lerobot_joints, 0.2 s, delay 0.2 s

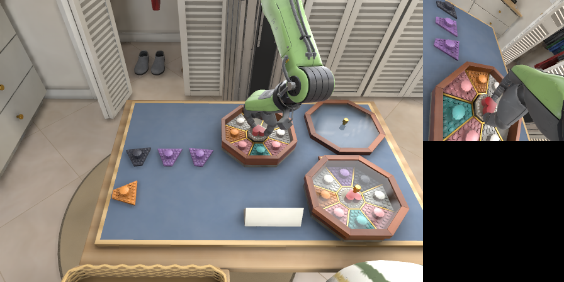R joints 25 12 38 -97 144, 377 -309 56, -3 18 -98, -91 -41 -4, 14, tips 16 26 124, 16 65 125, 7 45 62, -10 43 56. Torso joints 927. Base. Camera 795 -650 604, -59 29 -75, 43 90 1
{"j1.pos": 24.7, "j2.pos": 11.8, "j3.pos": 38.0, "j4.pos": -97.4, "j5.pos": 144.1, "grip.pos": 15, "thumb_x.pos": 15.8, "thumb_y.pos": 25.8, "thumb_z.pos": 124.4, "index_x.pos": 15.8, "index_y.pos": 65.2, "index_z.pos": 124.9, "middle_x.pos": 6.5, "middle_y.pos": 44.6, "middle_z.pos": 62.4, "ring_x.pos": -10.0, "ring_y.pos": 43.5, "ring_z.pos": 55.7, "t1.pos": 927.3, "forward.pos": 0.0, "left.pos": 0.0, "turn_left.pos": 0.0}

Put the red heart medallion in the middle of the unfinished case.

{"j1.pos": 24.7, "j2.pos": 11.8, "j3.pos": 37.7, "j4.pos": -97.0, "j5.pos": 144.0, "grip.pos": 0, "thumb_x.pos": 17.0, "thumb_y.pos": 36.9, "thumb_z.pos": 122.1, "index_x.pos": 17.2, "index_y.pos": 54.2, "index_z.pos": 121.9, "middle_x.pos": 6.5, "middle_y.pos": 44.6, "middle_z.pos": 62.3, "ring_x.pos": -10.0, "ring_y.pos": 43.0, "ring_z.pos": 55.7, "t1.pos": 927.3, "forward.pos": 0.1, "left.pos": 0.0, "turn_left.pos": 0.0}
